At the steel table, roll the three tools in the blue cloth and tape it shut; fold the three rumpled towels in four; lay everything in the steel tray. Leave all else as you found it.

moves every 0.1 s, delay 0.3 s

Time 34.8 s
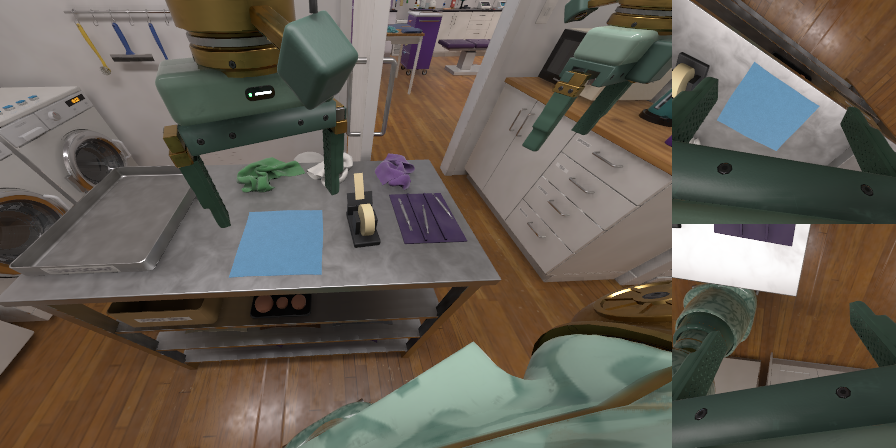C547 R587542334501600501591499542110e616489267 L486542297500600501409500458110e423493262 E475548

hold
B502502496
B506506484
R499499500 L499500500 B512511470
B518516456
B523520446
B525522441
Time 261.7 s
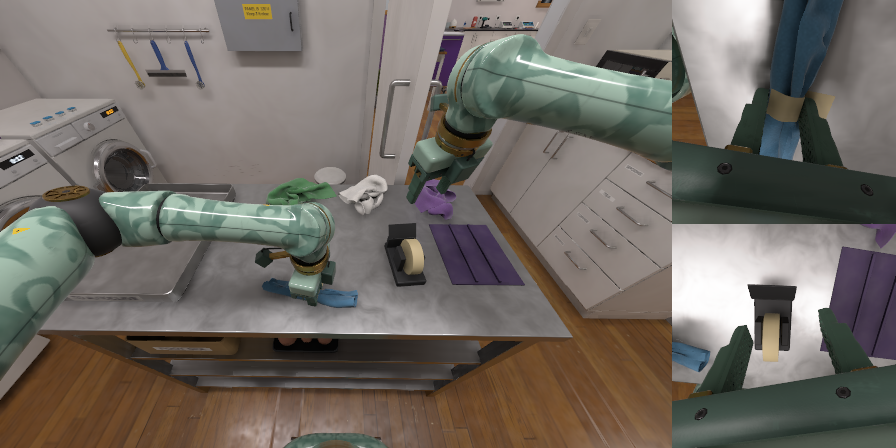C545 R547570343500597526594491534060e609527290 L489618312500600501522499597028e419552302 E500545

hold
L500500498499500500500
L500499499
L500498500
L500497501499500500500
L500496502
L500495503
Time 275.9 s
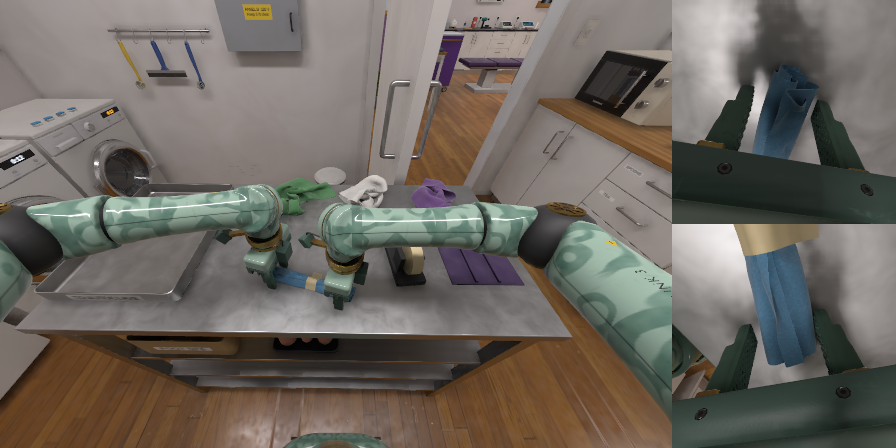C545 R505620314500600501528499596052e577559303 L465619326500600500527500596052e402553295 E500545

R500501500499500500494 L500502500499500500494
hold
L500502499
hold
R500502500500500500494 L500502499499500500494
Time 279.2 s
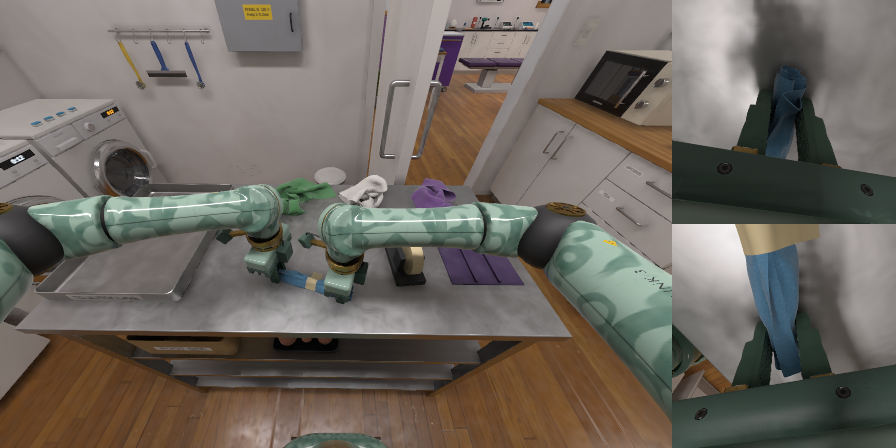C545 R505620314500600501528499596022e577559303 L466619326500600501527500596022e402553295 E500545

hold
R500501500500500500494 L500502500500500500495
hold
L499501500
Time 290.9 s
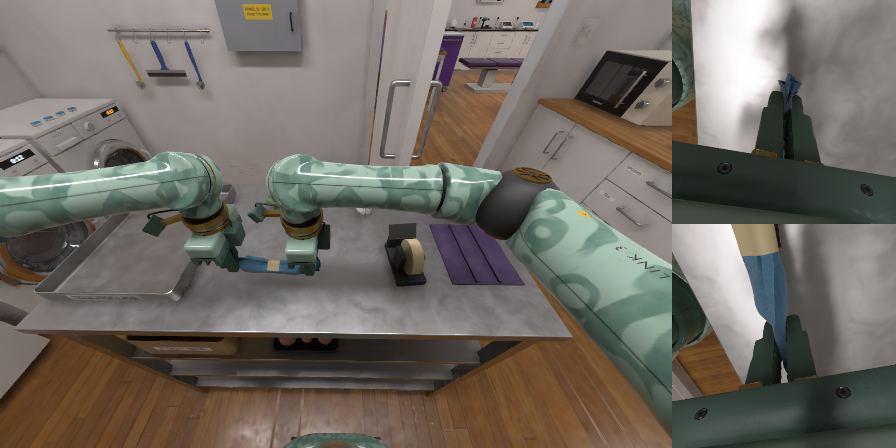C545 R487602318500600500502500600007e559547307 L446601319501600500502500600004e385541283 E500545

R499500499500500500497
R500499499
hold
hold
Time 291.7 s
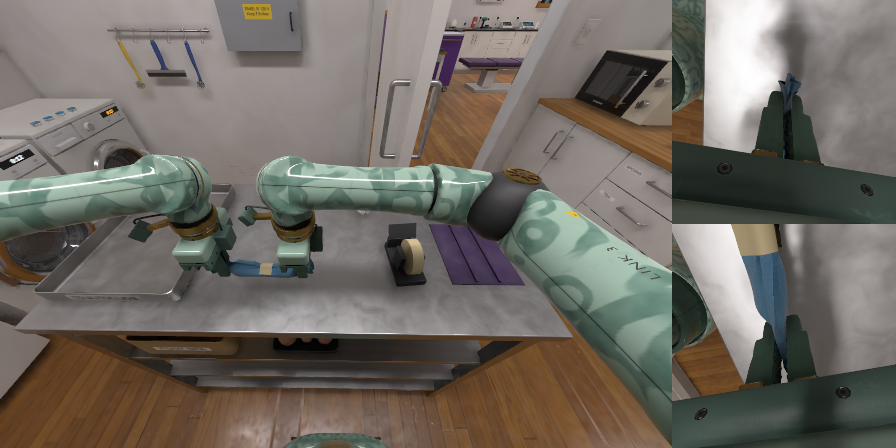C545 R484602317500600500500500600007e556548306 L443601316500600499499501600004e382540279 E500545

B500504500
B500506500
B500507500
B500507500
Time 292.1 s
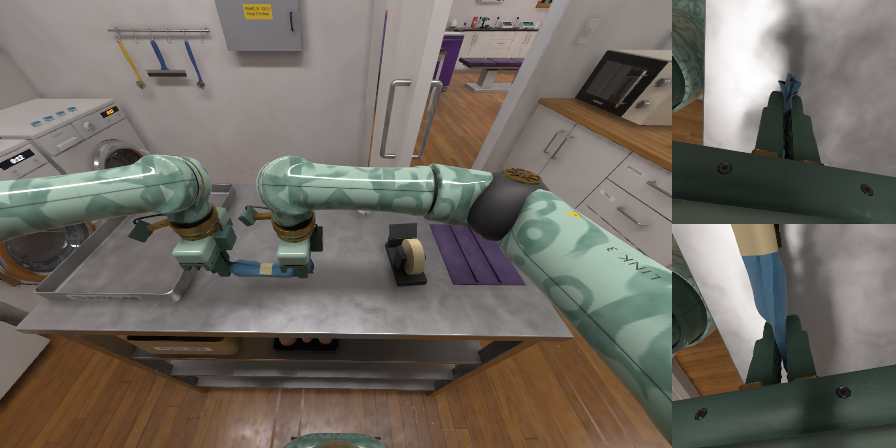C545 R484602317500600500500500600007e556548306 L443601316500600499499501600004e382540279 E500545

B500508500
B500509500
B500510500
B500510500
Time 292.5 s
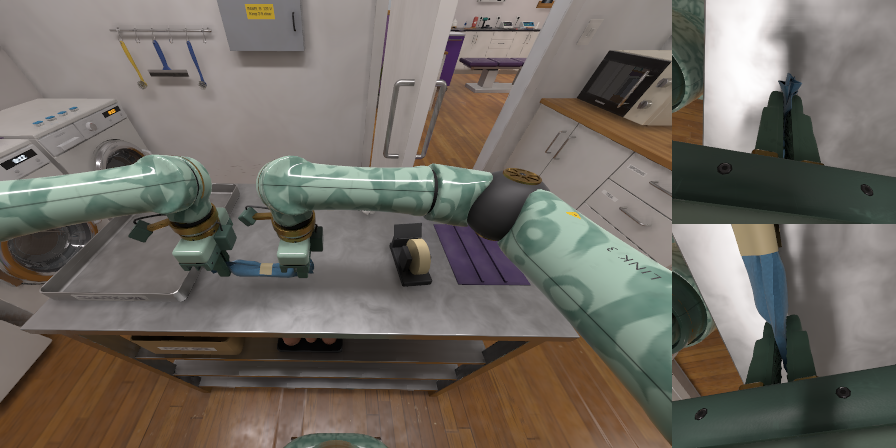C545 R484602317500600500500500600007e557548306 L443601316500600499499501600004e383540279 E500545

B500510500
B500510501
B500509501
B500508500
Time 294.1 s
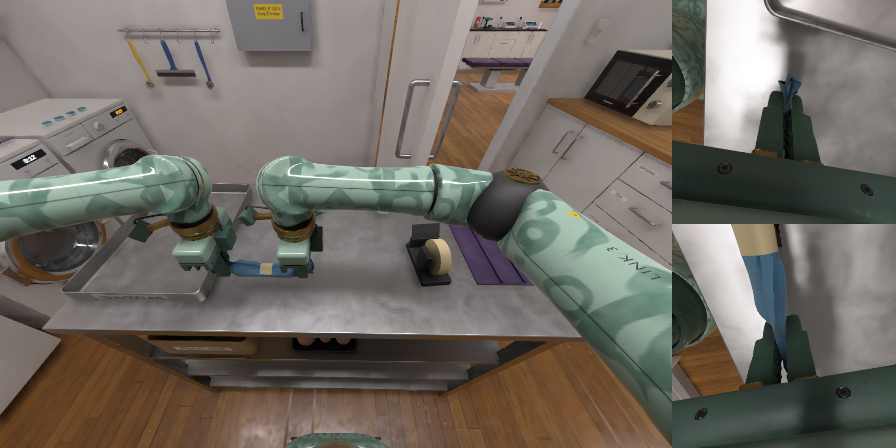C545 R484602317500600500500500600007e556548306 L443601316500600499499501600004e382540279 E500545

B500509500
B500510500
B500511500
B500510500
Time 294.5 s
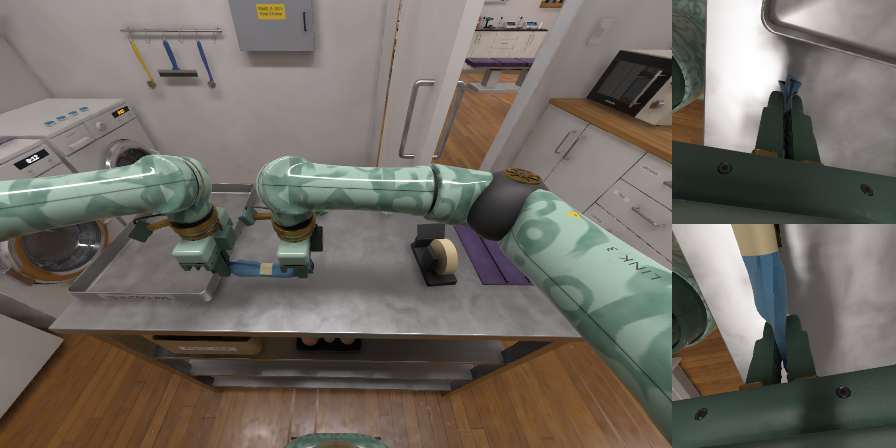C545 R484602317500600500500500600007e557548307 L443601316500600499499501600004e382540279 E500545

B500510501
B500509501
B500508500
B499508500
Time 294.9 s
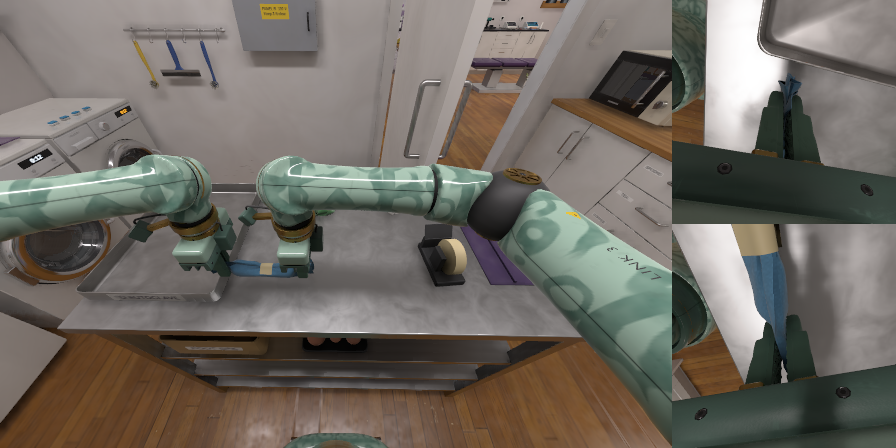C545 R484602317500600500500500600007e557548306 L443601316500600499499501600004e383540279 E500545

B499507500
B500505500
B500504500
hold
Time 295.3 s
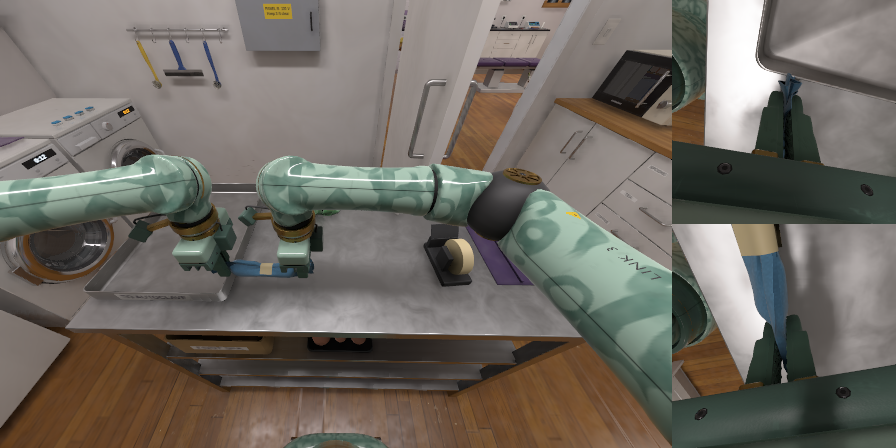C545 R484602317500600500500500600007e557548306 L443601316500600499499501600004e382540279 E500545

hold
B500501500
B500502500
B500503500
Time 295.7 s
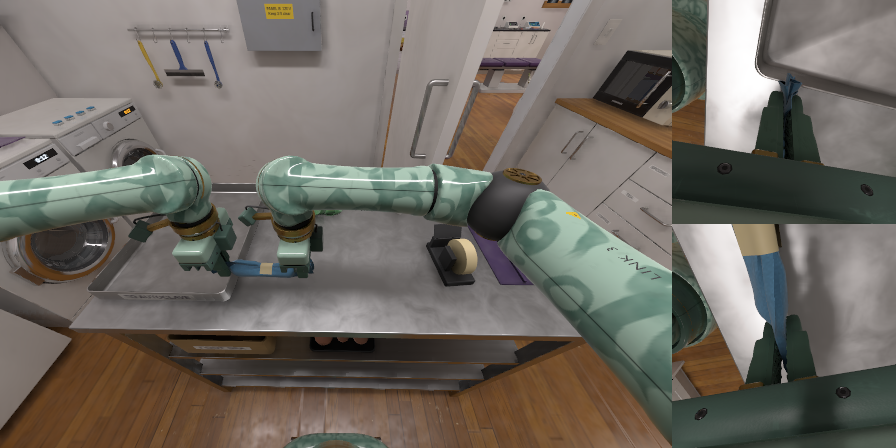C545 R484602317500600500500500600007e556548306 L443601316500600499499501600004e382540279 E500545

B500505500
B500506500
B500507500
B500508500
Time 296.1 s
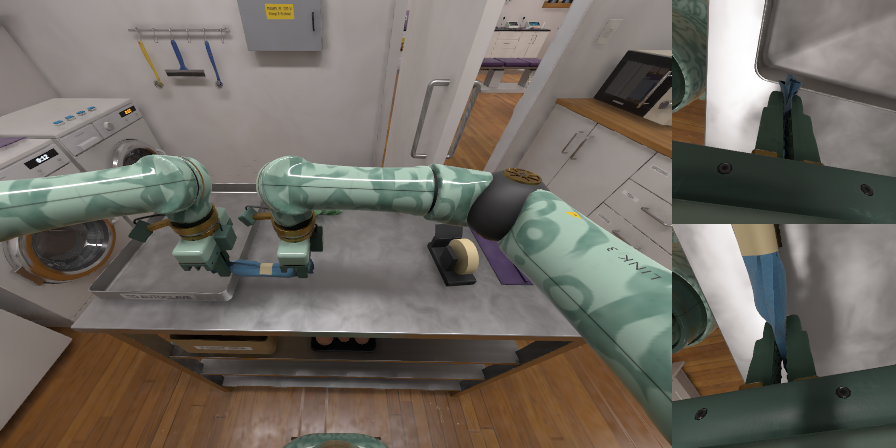C545 R484602317500600500500500600007e556548306 L443601316500600499499501600004e382540279 E500545

B500509500
B500510500
B500510500
B500510500
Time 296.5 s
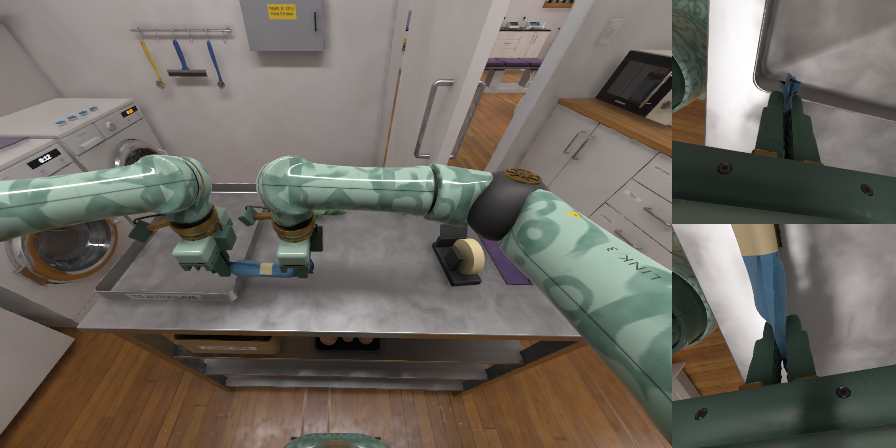C545 R484602317500600500500500600007e557548306 L443601316500600499499501600004e383540279 E500545

B500510501
B500510501
B500510500
B500509500
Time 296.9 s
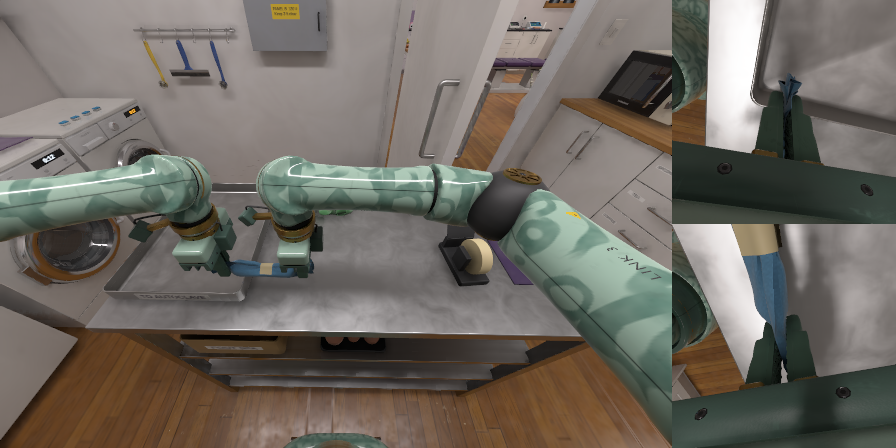C545 R484602317500600500500500600007e557548306 L443601316500600499499501600004e383540279 E500545

B500509500
B500508500
B500506500
B500505500
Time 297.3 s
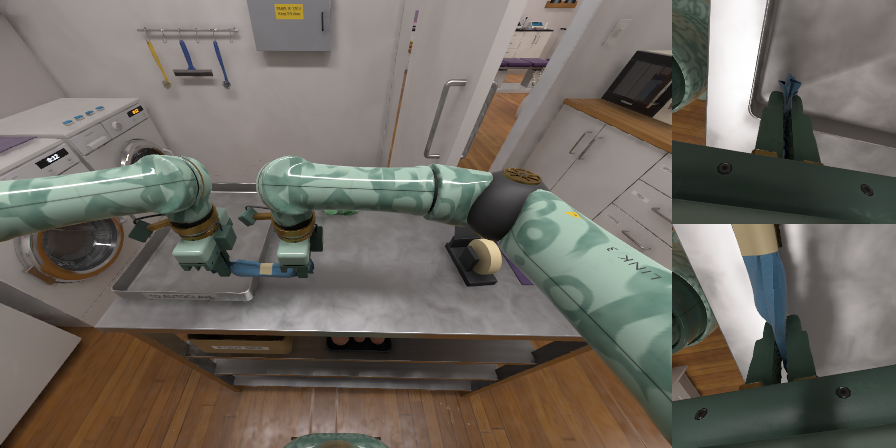C545 R484602317500600500500500600007e557548306 L443601316500600499499501600004e383540279 E500545

B500504500
B500503500
hold
hold
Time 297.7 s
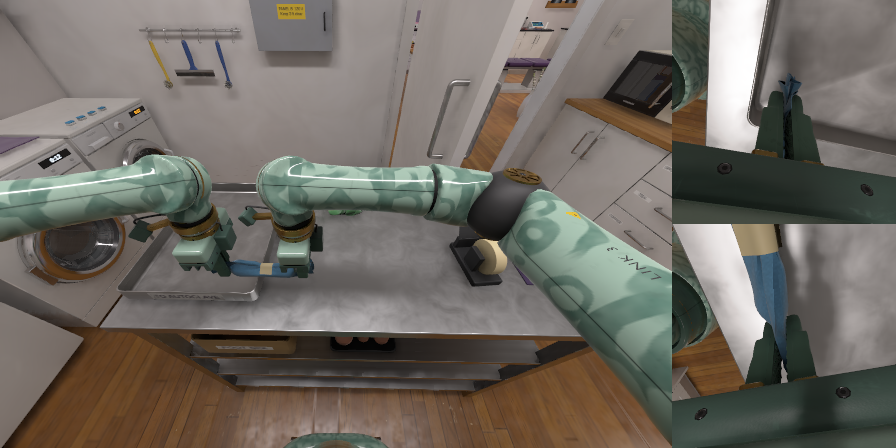C545 R484602317500600500500500600007e556548306 L443601316500600499499501600004e382540279 E500545

B500502500
B500503500
B500504500
B500505500
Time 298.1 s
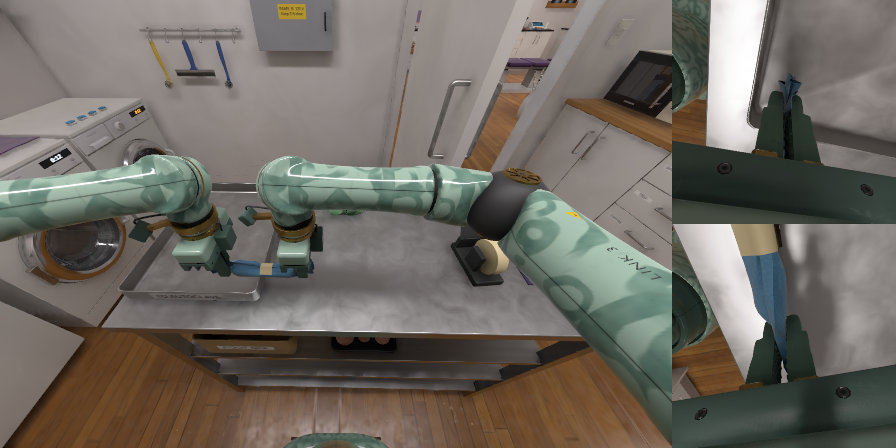C545 R484602317500600500500500600007e556548306 L443601316500600499499501600004e382540279 E500545

B500506500
B500508500
B500509500
B500509500
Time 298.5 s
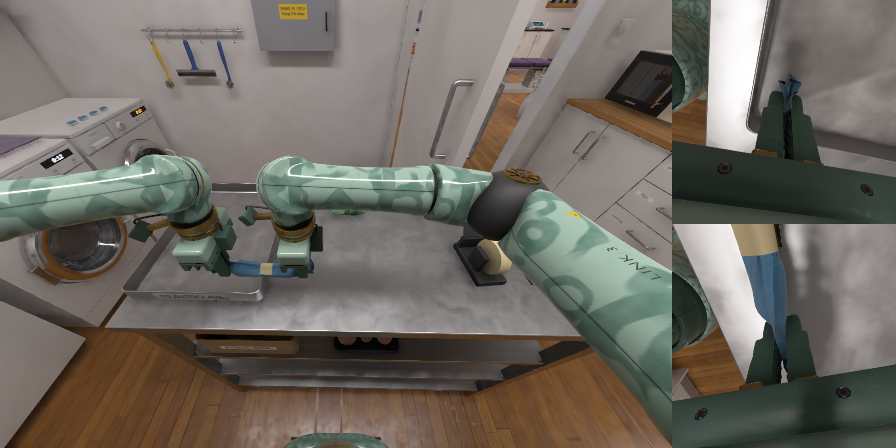C545 R484602317500600500500500600007e556548306 L443601316500600499499501600004e382540279 E500545

B500509500
B500510500
B500511501
B500510501
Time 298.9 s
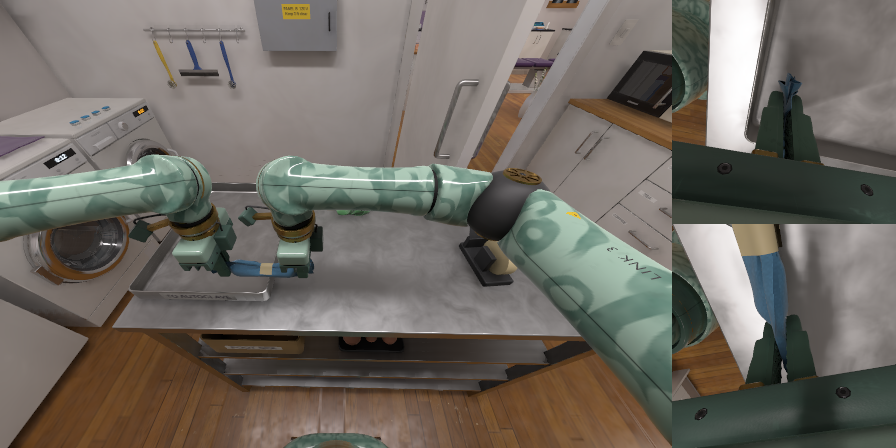C545 R484602317500600500500500600007e557548306 L443601316500600499499501600004e383540279 E500545

B500510500
B500510500
B500509500
B500508500
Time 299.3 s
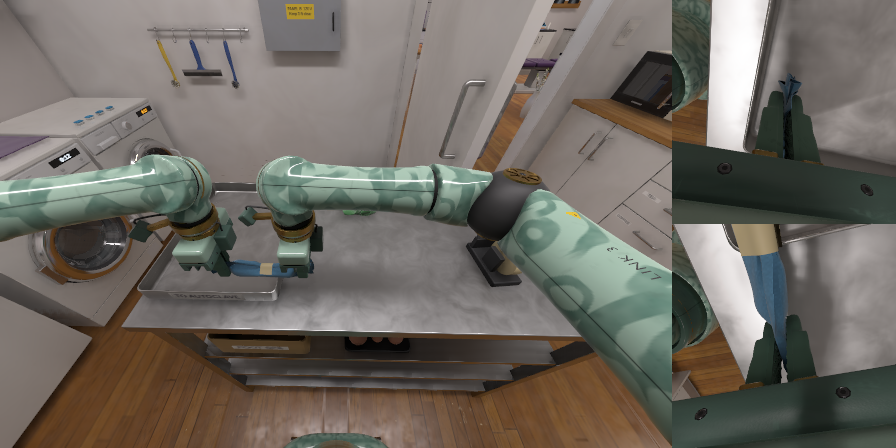C545 R484602317500600500500500600007e557548306 L443601316500600499499501600004e383540279 E500545

B500507500
B500506500
B500505500
B500504500
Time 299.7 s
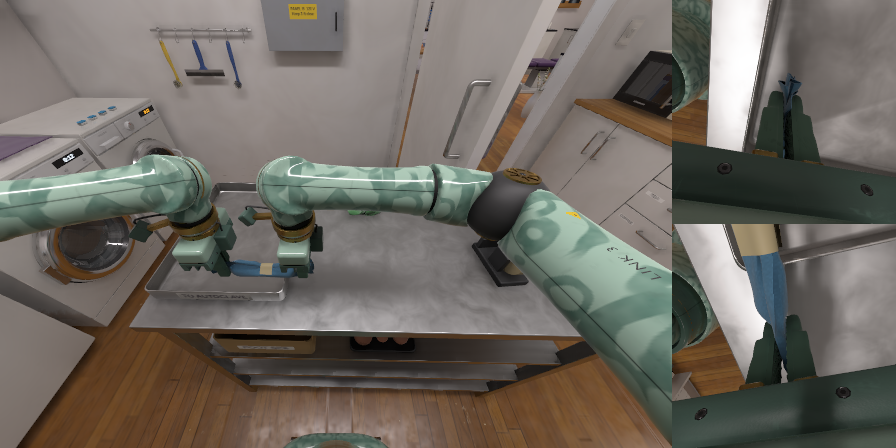C545 R484602317500600500500500600007e557548306 L443601316500600499499501600004e383540279 E500545

hold
hold
B500501500
B500502500
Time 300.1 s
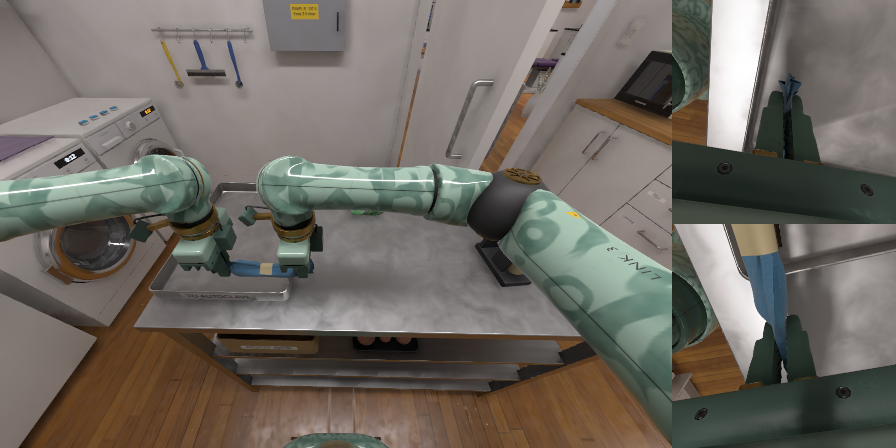C545 R484602317500600500500500600007e556548306 L443601316500600499499501600004e382540279 E500545

B500504500
B500505500
B500506500
B500507500
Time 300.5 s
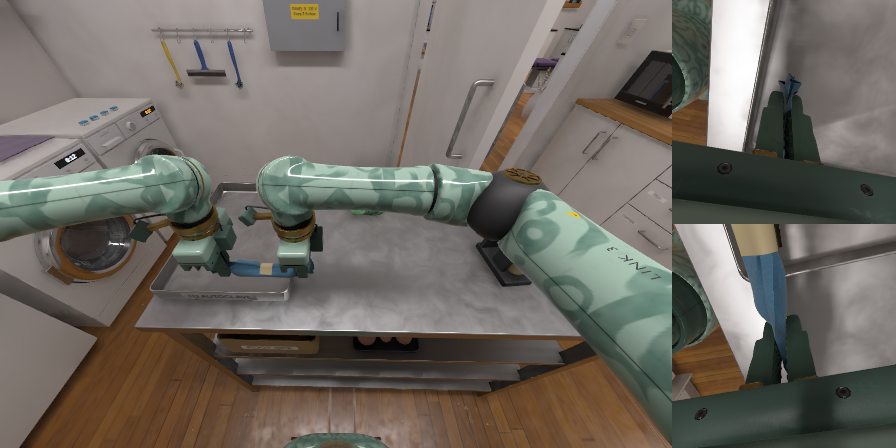C545 R484602317500600500500500600007e556548306 L443601316500600499499501600004e382540279 E500545

B500508500
B500509501
B500510500
B500510500
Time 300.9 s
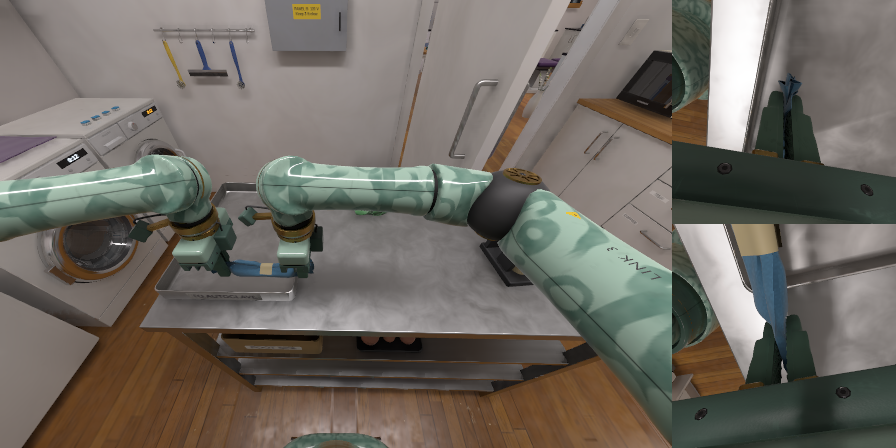C545 R484602317500600500500500600007e557548306 L443601316500600499499501600004e382540279 E500545

B500510500
B500510500
B500510500
B500509500
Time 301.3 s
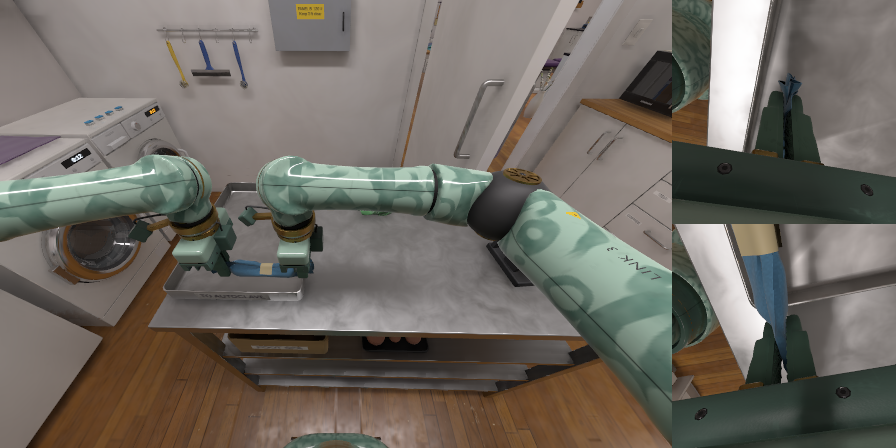C545 R484602317500600500500500600007e557548306 L443601316500600499499501600004e383540279 E500545

B500509500
B500508501
B500507501
B500505500
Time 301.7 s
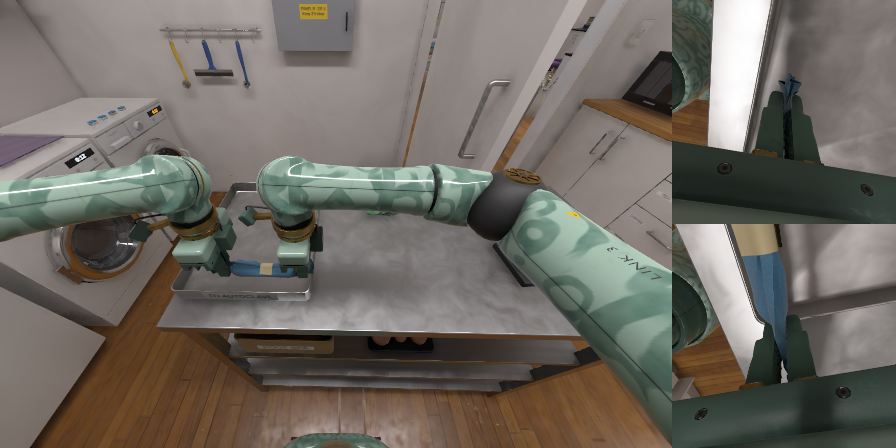C545 R484602317500600500500500600007e557548306 L443601316500600499499501600004e383540279 E500545

B500504500
hold
hold
B500501500
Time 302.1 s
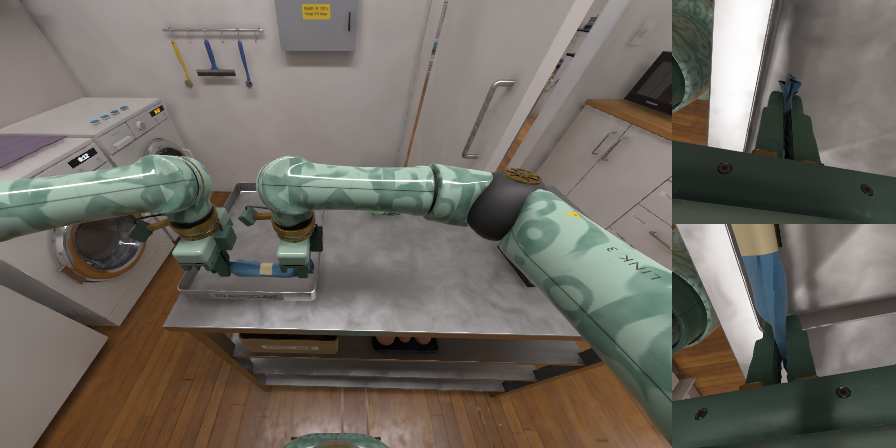C545 R484602317500600500500500600007e557548306 L443601316500600499499501600004e382540279 E500545

B500503500
B500505500
B500507500
B499509500
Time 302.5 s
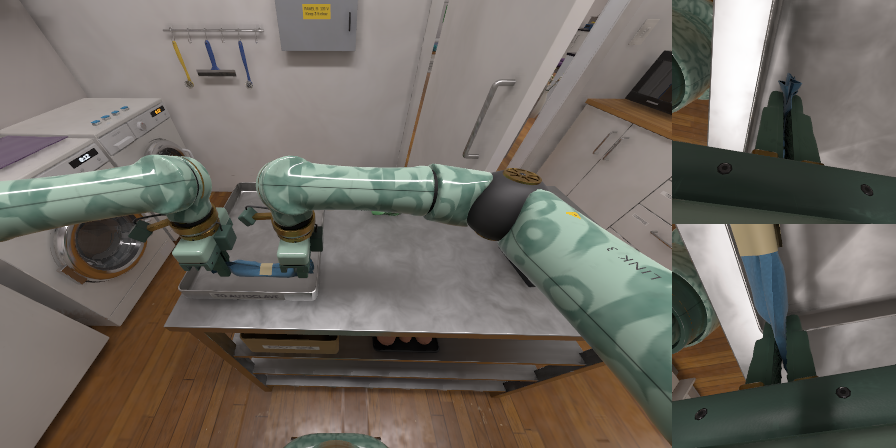C545 R484602317500600500500500600007e556548306 L443601316500600499499501600004e382540279 E500545

B499509500
B500509500
B500509500
B500508500
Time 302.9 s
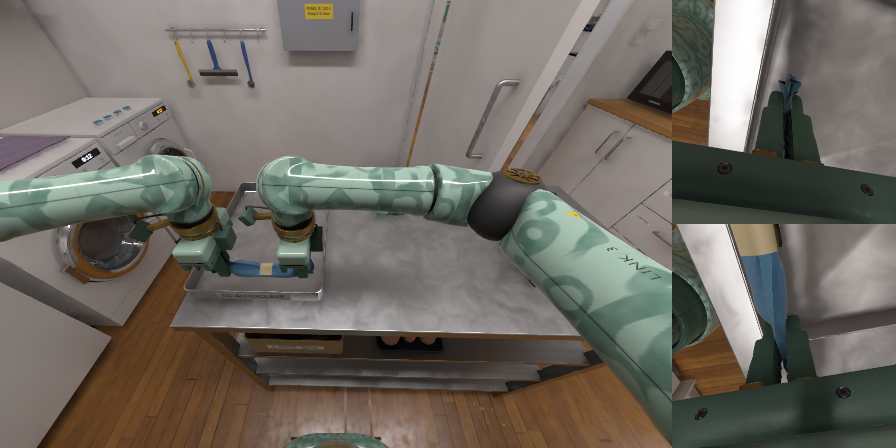C545 R484602317500600500500500600007e557548306 L443601316500600499499501600004e383540279 E500545

B500507500
B500505500
hold
hold
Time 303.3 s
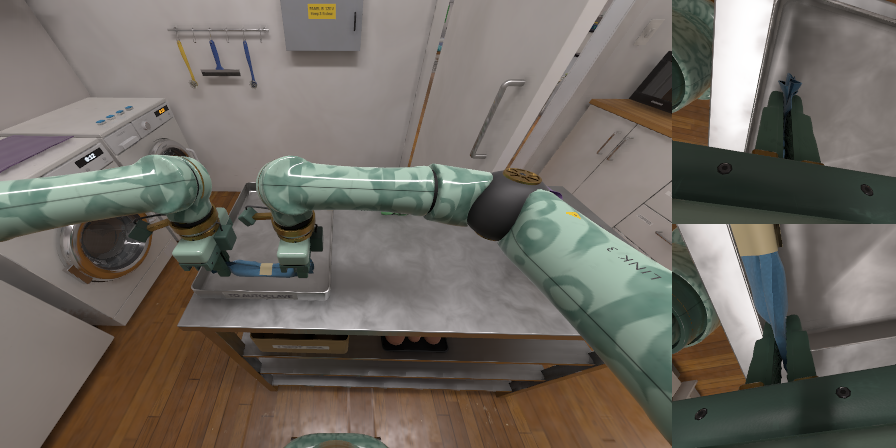C545 R484602317500600500500500600007e557548306 L443601316500600499499501600004e383540279 E500545

hold
hold
R500501499 L500501499
R500504499 L500504499
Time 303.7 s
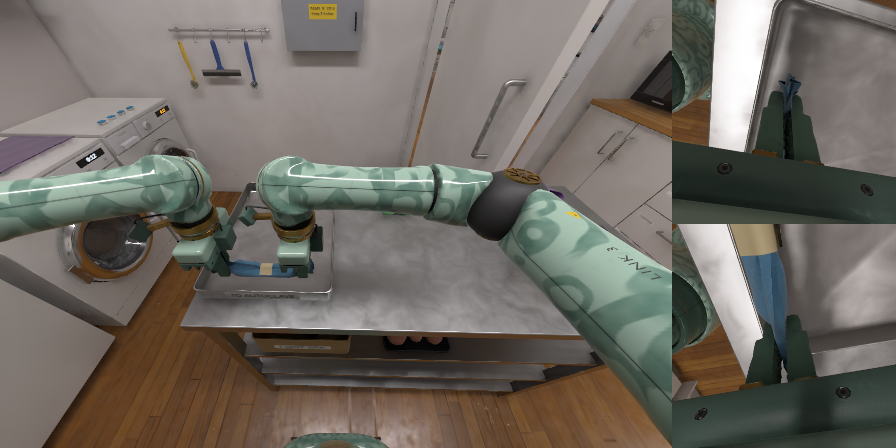C545 R484602317500600500500500600007e556548306 L443601316500600499499501600004e382540279 E500545

R499508499 L500508499
R499511499 L499511500
R499514499500501500500 L499514499
R499515499 L499515499501501500500
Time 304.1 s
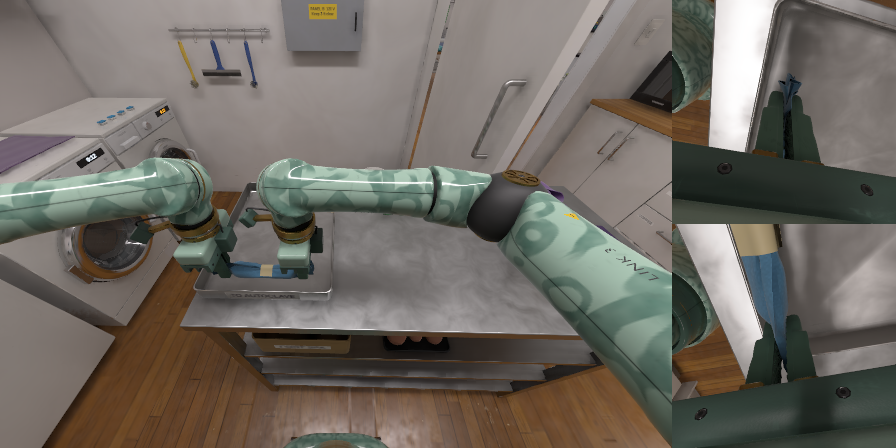C545 R484603316500600500500500600007e556548306 L443602316500600499499501600004e382541279 E500545

R499515500 L499515500
R499513501 L499513501
R499511503 L499511503
R499509504 L500509504
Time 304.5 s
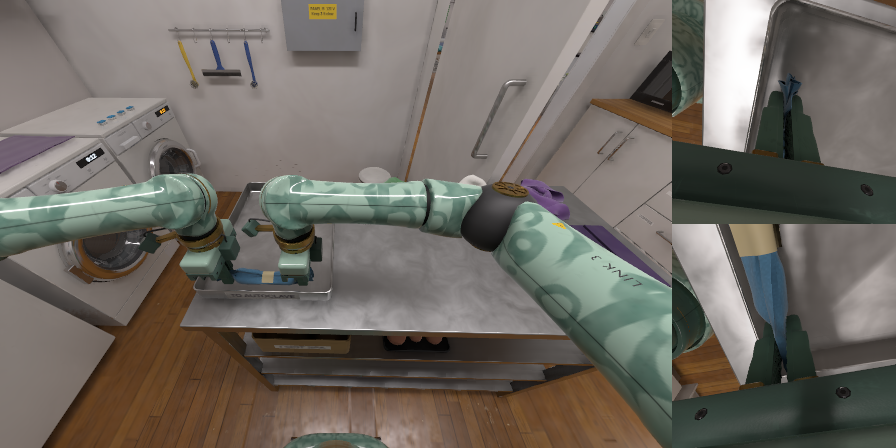C545 R484610316500600500501500600007e555552306 L443609316500600500500500600004e382544279 E500545

R500507504 L501507504
R500506504 L500506504
R500505504 L500505505
R500504504 L500504504
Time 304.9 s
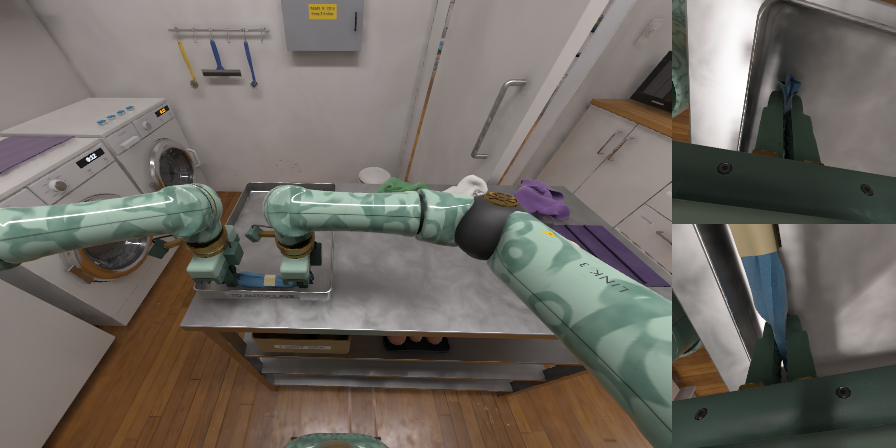C545 R483615318500600500501500600007e555556305 L443614318500600500500500600004e383547280 E500545

R500503505 L501503504
R500502504 L501503504
R500502502
R500502501 L500501501
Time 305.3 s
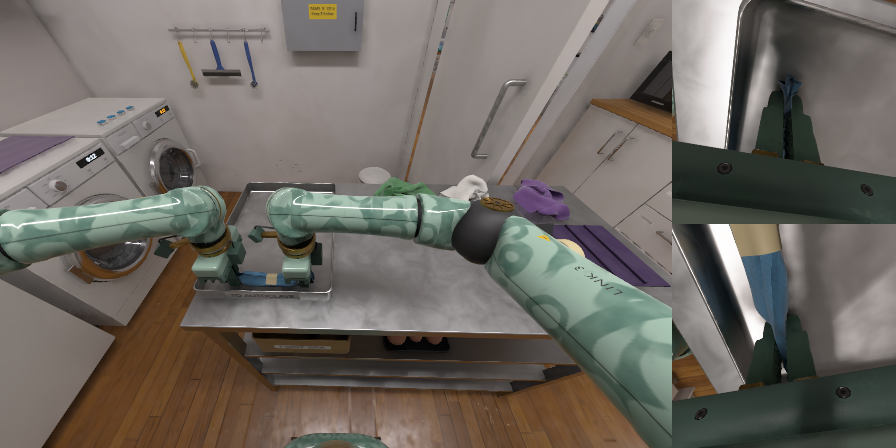C545 R483617320500600500501500600007e554558305 L442616320500600500500500600004e384549280 E500545

R500501501
hold
hold
hold
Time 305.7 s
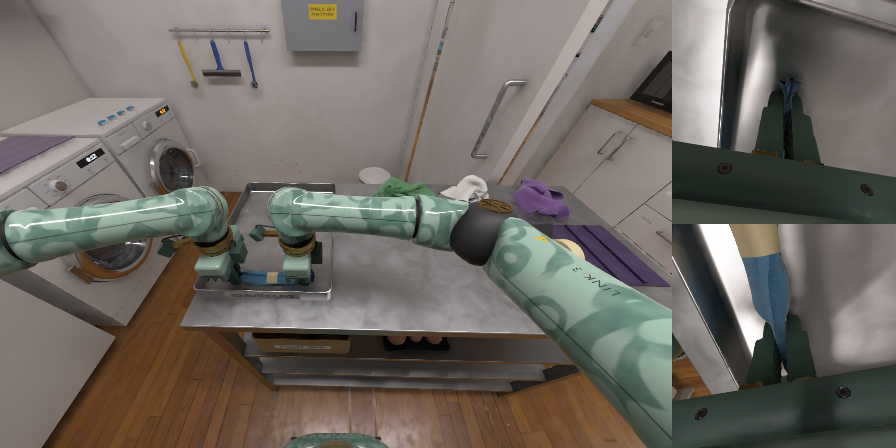C545 R483618321500600500501500600007e554559305 L443617321500600500500500600004e384549281 E500545

R500499500
hold
hold
hold
hold
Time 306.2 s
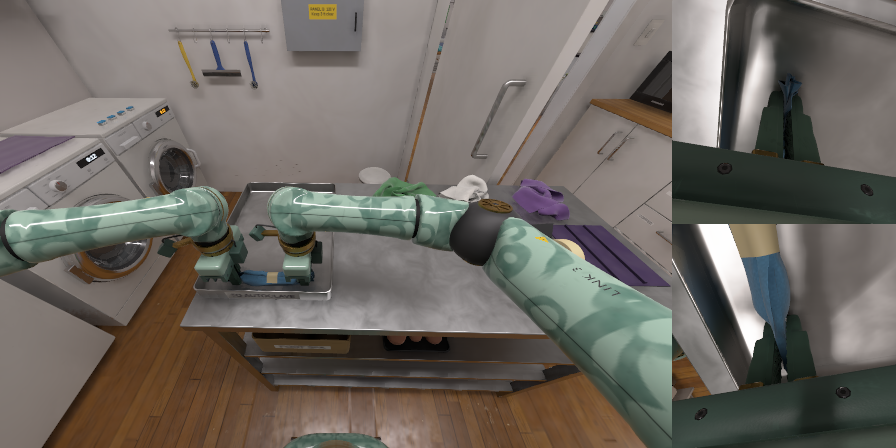C545 R483617321500600500501500600007e554558305 L443617321500600500500500600004e384549281 E500545

hold
hold
hold
R500500499500500500505 L500499500500500500510
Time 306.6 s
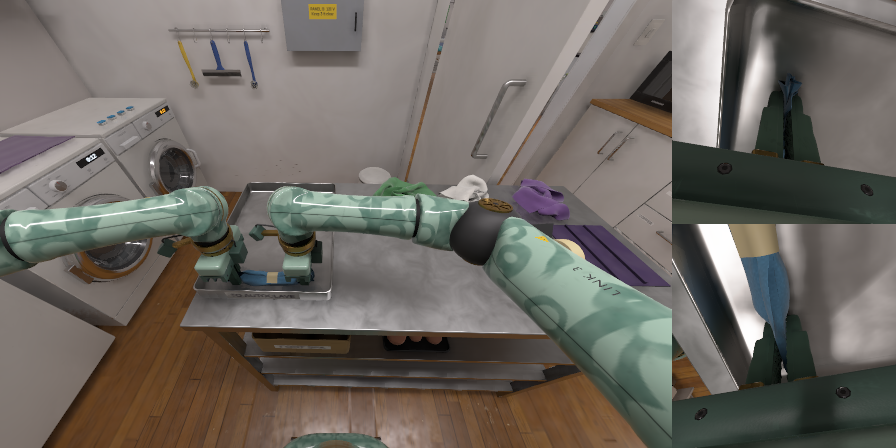C545 R483617321500600500501500600007e554558305 L443617321500600500500500600004e384549281 E500545

R500501499500500501519 L500499500500500500522
L499499500
R500498500500501500510 L499498500500500500510
R499493499 L500494500
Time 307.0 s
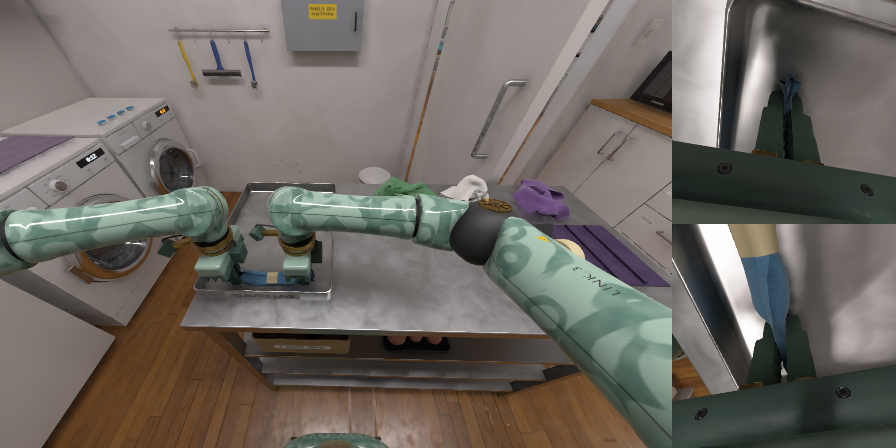C545 R483617321500600500501500600010e554558304 L443617321500600500500500600014e384549281 E500545

R499488499 L500489499
R500481499 L500482499
R501476499 L500478500
R501478499 L500480500
